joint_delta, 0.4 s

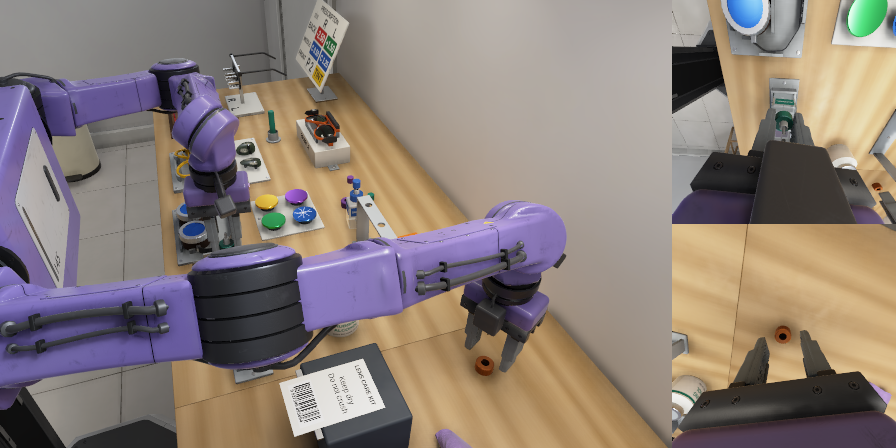R joints 104 25 51 48 96 90 -38, 663 -290 46, 0 0 -100, 43 -90 0, 45. L joints 82 28 102 121 -48 -125 -144, 352 24 92, -1 0 -100, 98 -18 -1, 25. Torso joints 657. Base. Camera 308 -641 626, 27 74 -61, 94 -35 -1

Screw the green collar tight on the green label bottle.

R500499500498500501499500 L500499500500495498494519
